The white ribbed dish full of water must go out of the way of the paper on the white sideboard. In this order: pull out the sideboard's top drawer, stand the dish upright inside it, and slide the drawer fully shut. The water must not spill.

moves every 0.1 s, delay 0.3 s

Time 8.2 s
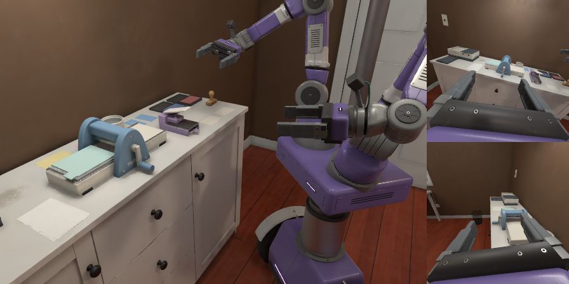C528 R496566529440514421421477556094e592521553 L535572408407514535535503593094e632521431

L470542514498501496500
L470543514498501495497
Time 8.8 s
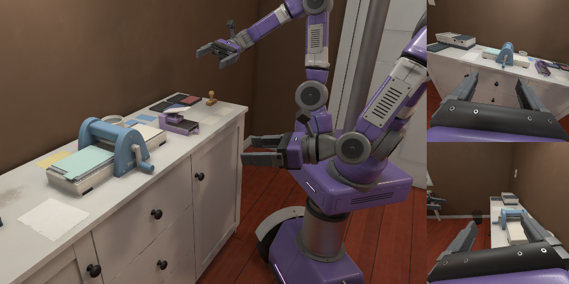C528 R495566529440514421421477556094e592521553 L516598417410524536538502593082e612524411

L470542514499501495500
L470542515498501496500
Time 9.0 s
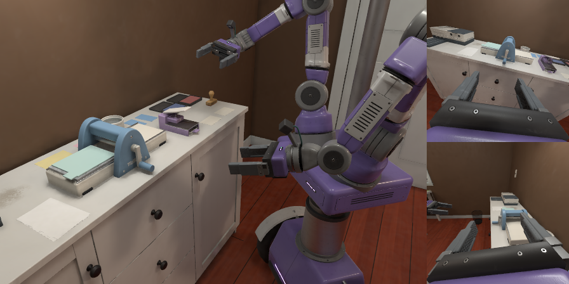C528 R495566529440514421421477556094e592521553 L510607420411527537539503592079e602528404

L469542514498500496500
L469542513498500495494
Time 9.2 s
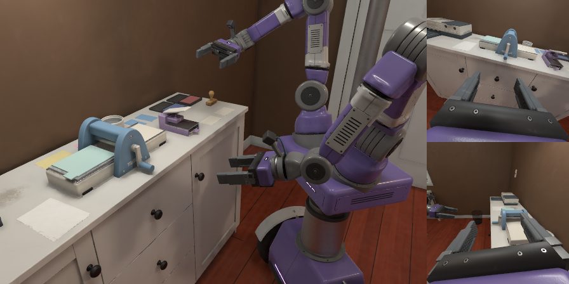C528 R495566529440514421421477556094e592521553 L503617424412530538540501592075e592534399

L470542513498501495500
L470542513498501496497
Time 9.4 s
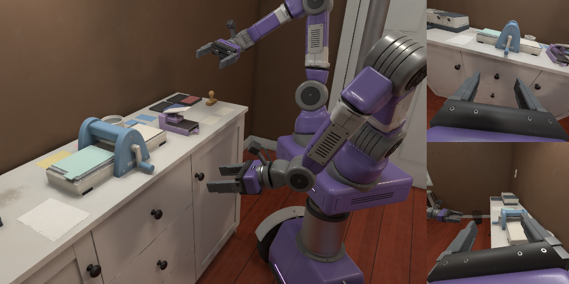C528 R495566529440514421421477556094e592521553 L496626427414533538540502591075e581540396

L469542513498500496500
L469542513498500495497
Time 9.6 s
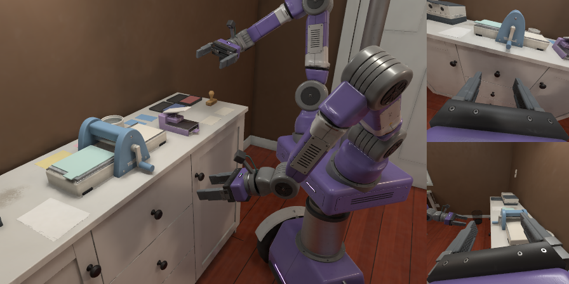C528 R495566529440514421421477556094e592521553 L490635430415537538541501591069e572547395

L469542514498501495500
L469542513498501496500e470537508
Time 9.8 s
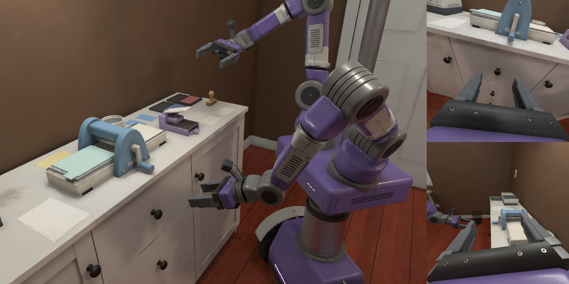C528 R495566529440514421421477556094e592521552 L483644433417540538542501591066e563554396

L471539512499500496500
L473535511499500496497
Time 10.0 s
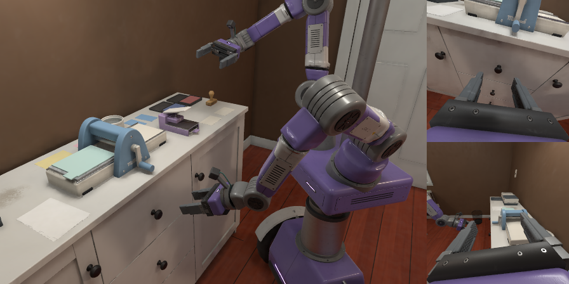C528 R495566529440514421421477556094e592521553 L477654437419544538543501590063e556562398

L478527509499500497500
L486518505499500498500
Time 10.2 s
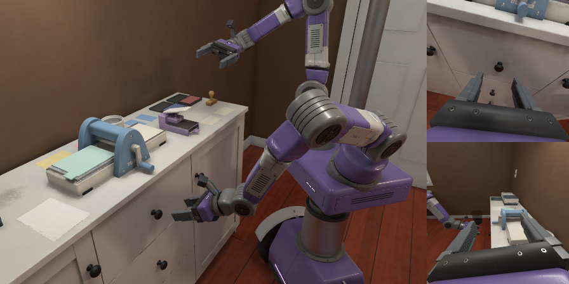C528 R495566529440514421421477556094e592521552 L470663440421547539544500590063e550570400

L493509501
L497503500
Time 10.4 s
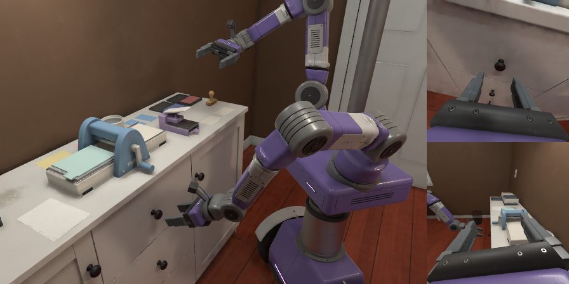C528 R495566529440514421421477556094e592521552 L465669442422549539544500590060e546576403

hold
hold
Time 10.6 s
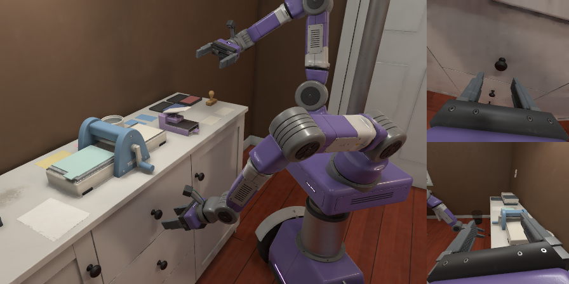C528 R495566529440514421421477556094e592521552 L464671443422550538544500590060e544578404

hold
L497501501
